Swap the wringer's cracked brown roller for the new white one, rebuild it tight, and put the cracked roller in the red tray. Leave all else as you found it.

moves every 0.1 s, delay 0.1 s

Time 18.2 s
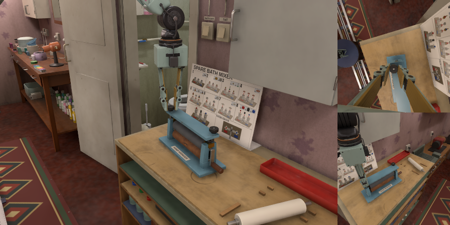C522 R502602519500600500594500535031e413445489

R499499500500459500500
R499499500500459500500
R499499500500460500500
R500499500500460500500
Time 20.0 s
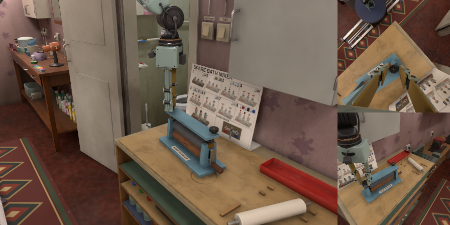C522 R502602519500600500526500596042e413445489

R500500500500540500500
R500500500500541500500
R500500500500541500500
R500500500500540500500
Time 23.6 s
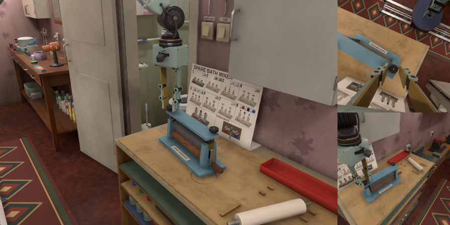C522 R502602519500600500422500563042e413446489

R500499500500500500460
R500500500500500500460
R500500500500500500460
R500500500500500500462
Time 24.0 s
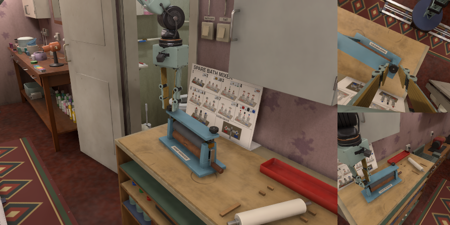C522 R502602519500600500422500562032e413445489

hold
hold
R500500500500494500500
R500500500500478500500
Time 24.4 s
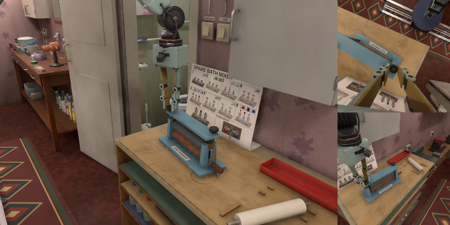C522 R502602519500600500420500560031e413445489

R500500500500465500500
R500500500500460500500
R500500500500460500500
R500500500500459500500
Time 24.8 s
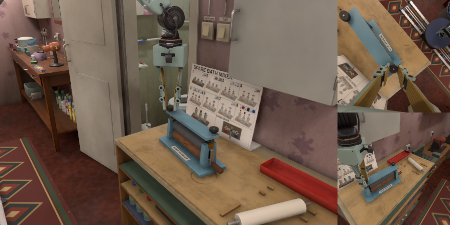C522 R502602519500600500401500516031e413445489

R500500500500459500500
R499500500500460500500
R499500500500460500500
R499500500500459500500
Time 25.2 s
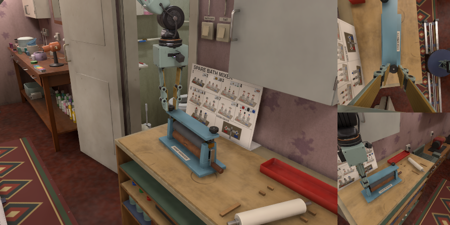C522 R502602519500600500410500457031e413445489

R499500500500459500500
R499500500500460500500
R499500500500460500500
R499500500500460500500
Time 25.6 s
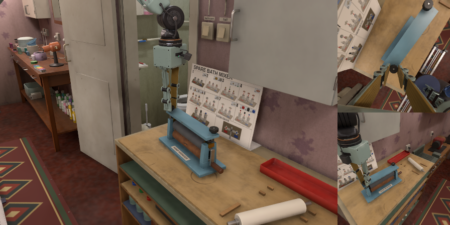C522 R502602519500600500458500409031e413445489

R499500500500460500500
R499500500500459500500
R499500500500459501500
R499500500500460500500
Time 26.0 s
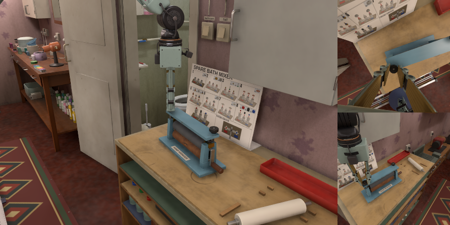C522 R502602519500600500517500402031e413445489

R499500500500460500500
R499500500500459500500
R499500500499459501500
R499500500499460500500
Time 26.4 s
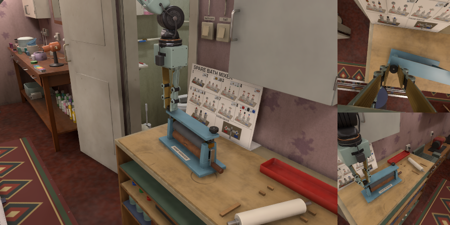C522 R502602519500600500565500424031e413445489

R499500500500460500500
R499500499500460500500
R499500500500459500500
R499500500499459500500
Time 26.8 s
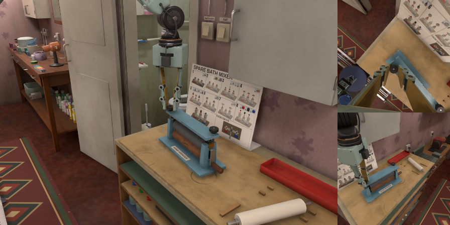C522 R502602519500600500597500474031e413445489

R499500500499460500500
R500500500500460500500
R500500499500459500500
R500500499500459500500
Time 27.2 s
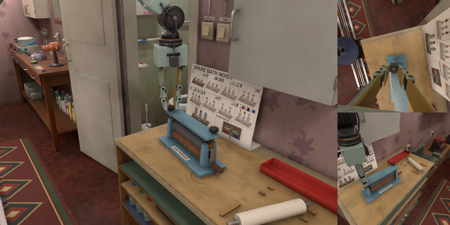C522 R502602519500600500591500541031e413445489

R500500500500460500500
R500499500500460500500
R500499500500459500500
R500499500500459500500
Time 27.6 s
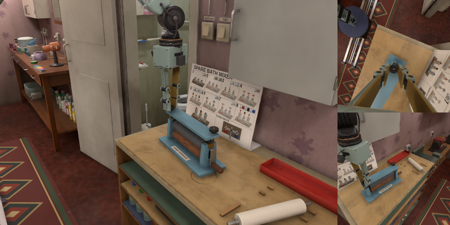C522 R502602519500600500551500586031e413445489

R500500500500469500500
R500500500500485499500
hold
hold
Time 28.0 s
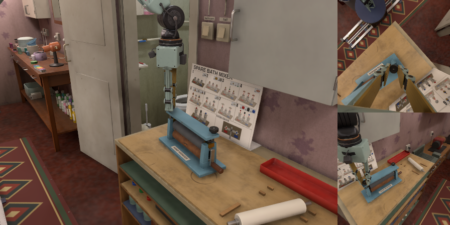C522 R502602519500600500525500597031e413445489

R500500500500500500511
hold
hold
hold
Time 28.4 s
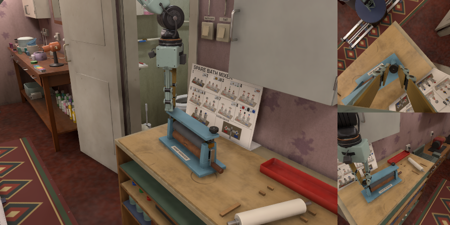C522 R502602519500600500525500597042e413445489

R500500500500503500500
R500500500500517500500
R500500500500532500500
R500500500500539500500
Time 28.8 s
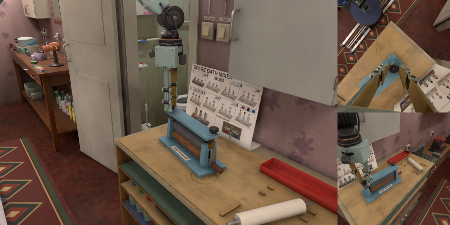C522 R502602519500600500548500588042e413445489

R500500500500540500500
R500500500500541500500
R500500500500541500500
R500500500500540500500
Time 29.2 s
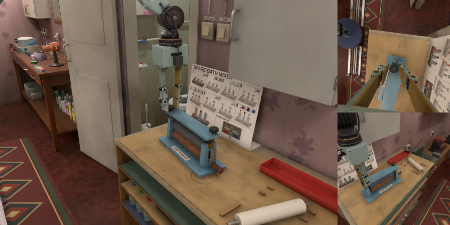C522 R502602519500600500589500545042e413445489

R500500500500540500500
R500500500500541500500
R500500500500541500500
R500500500500540500500
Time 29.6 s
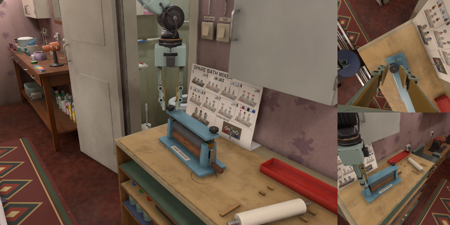C522 R502602519500600500599500486042e413445489

R500500500500540500500
R500500500500540500500
R500500500500541500500
R500500500500541500500
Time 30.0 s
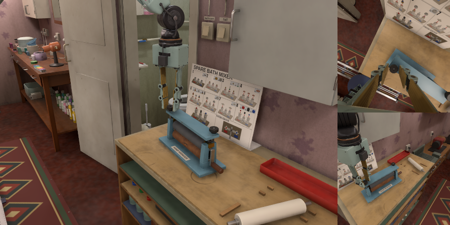C522 R502602519500600500573500432042e413445489

R500500500500540500500
R500500500500540500500
R500500500500540500500
R500500500500541500500
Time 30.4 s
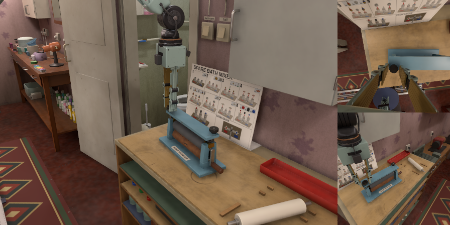C522 R502602519500600500529500404042e413445489

R500500500500541500500
R500500500500540500500
R500500500500540500500
R500500500500540500500
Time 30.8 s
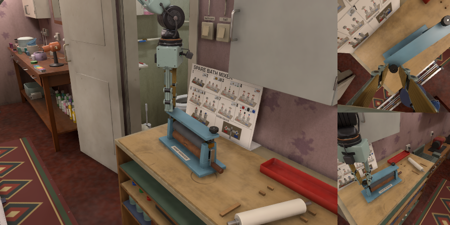C522 R502602519500600500462500408042e413445489

R500499500500541500500
R501500500500540500500
R501500500500540499500
R500500500500540499500
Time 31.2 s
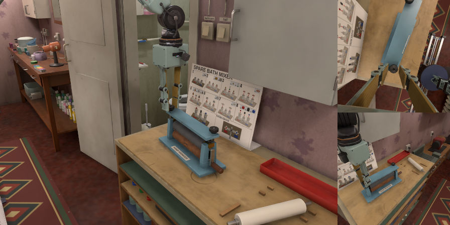C522 R502602519500600500416500446042e413445489

R499499500500541500500
R500500500500541500500
R500501500500540500500
R500500500500540500500
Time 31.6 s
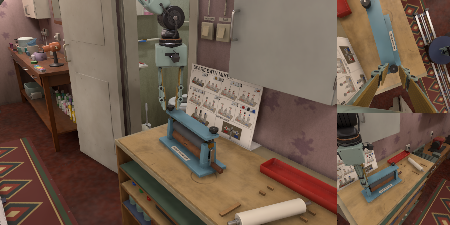C522 R502602519500600500400500504042e413445489

R500500500500540500500
R500500500500540500500
R500500500500535500500
R500500500500520500500
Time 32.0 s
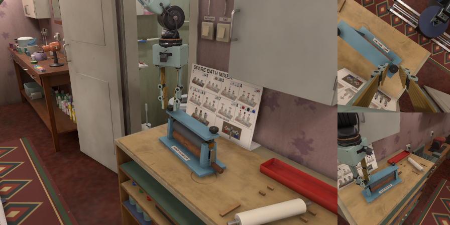C522 R502602519500600500415500553042e413445489

R500500500500507500500
hold
hold
R500500500500499500460
R500500500500499500460
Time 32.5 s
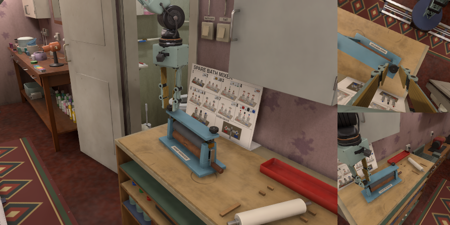C522 R502602519500600500422500563042e413445489

R500500500500500500460
hold
hold
hold
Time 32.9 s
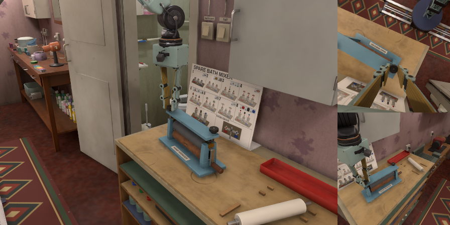C522 R502602519500600500422500563030e413445489

R500500500500495500500
R500500500500480500500
R500500500500466500500
R500500500500460500500
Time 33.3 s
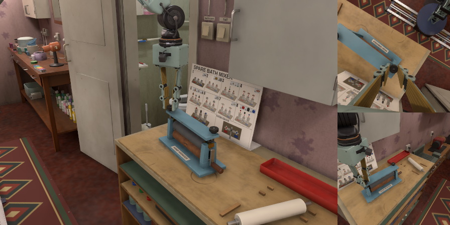C522 R502602519500600500408500539030e413445489

R500500500500459500500
R500500500500459500500
R500500500500459500500
R500500500500460500500
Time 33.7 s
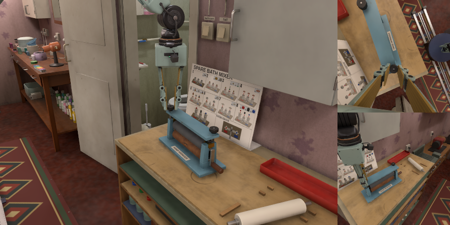C522 R502602519500600500401500487030e413445489

R500500500500460500500
R500500500500460500500
R500500500500459500500
R500500500500459500500
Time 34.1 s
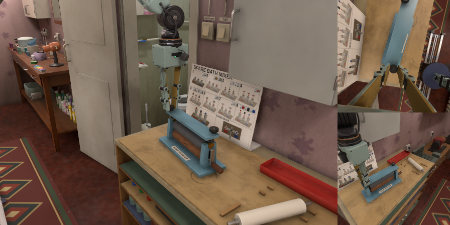C522 R502602519500600500426500433030e413445489

R500500500500459500500
R500500500500460500500
R500500500500460500500
R500500500500460500500
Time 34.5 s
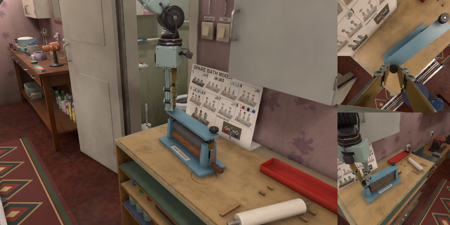C522 R502602519500600500478500402030e413445489

R500500500500459500500
R500500500500459500500
R500500500500460500500
R500500500500460500500
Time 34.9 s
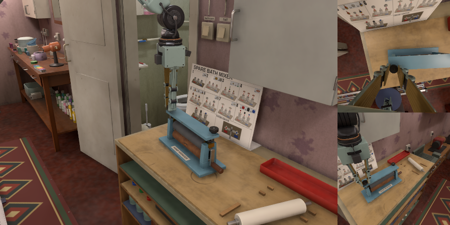C522 R502602519500600500545500410030e413445489

R500500500500460500500
R500500500500460500500
R500500500500459500500
R500500500500459500500
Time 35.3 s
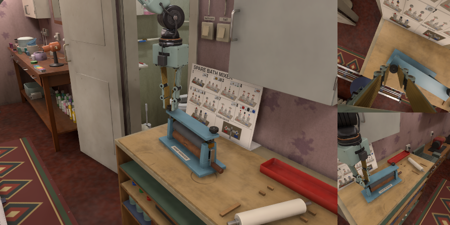C522 R502602519500600500588500452030e413445489

R500500500500460500500
R500500500500460500500
R500500500500459500500
R500500500500459500500
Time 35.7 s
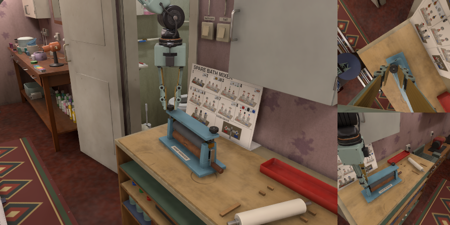C522 R502602519500600500599500511030e413445489

R500500500500459500500
R500500500500460500500
R500500500500460500500
R500500500500460500500
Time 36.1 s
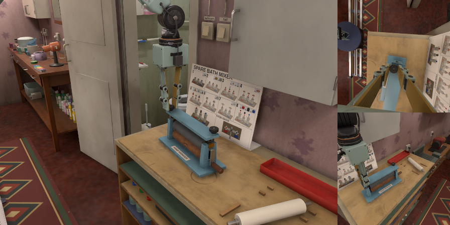C522 R502602519500600500581500559030e413445489

R500500500500459500500
R500500500500459500500
R500500500500467500500
R500500500500483500500
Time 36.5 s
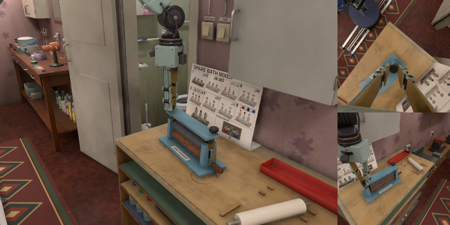C522 R502602519500600500529500596030e413445489

hold
hold
R500500500500500500512
hold
hold
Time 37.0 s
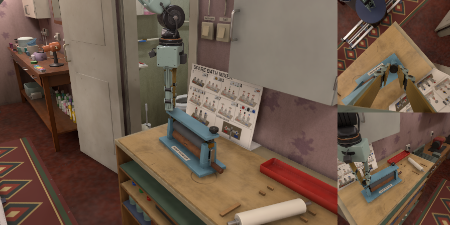C522 R502602519500600500525500597032e413445489

hold
R500500500500502500500
R500500500500515500500
R500500500500531500500
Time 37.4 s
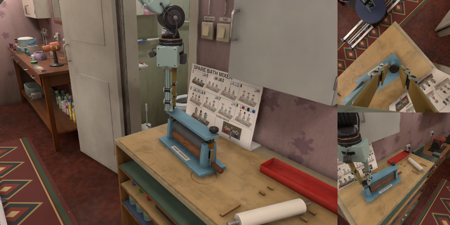C522 R502602519500600500528500596042e413445489

R500500500500539500500
R500500500500541500500
R500500500500541500500
R500500500500540500500
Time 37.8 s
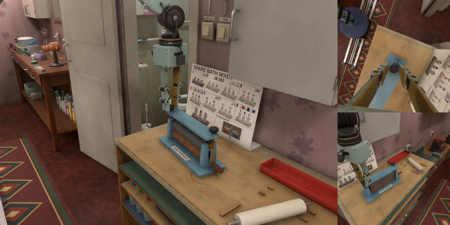C522 R502602519500600500571500571042e413445489

R500500500500540500500
R500500500500540500500
R500500500500541500500
R500500500500541500500
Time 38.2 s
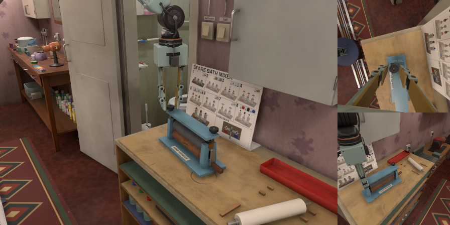C522 R502602519500600500599500510042e413445489

R500500500500540500500
R500500500500540500500
R500500500500540500500
R500500500500540500500
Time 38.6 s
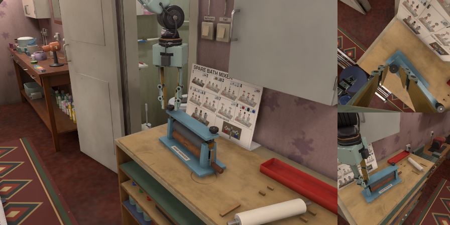C522 R502602519500600500587500452042e413445489

R500500500500540500500
R500501500500541501500
R500501500500541501500
R500500500500541500500
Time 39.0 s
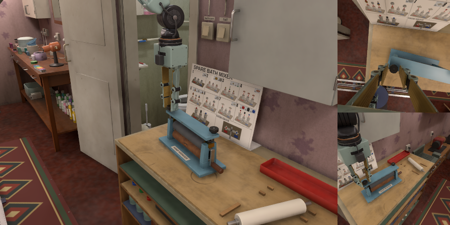C522 R502602519500600500551500414042e413445489

R500499500500540500500
R500500500500540500500
R501501500500541500500
R500500500500540500500
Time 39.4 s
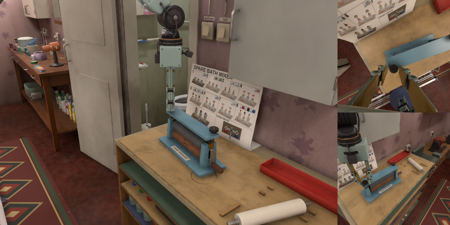C522 R502602519500600500493500400042e413445489

R500499500500540500500
R500500500500540500500
R500500500500540500500
R500500500500541500500
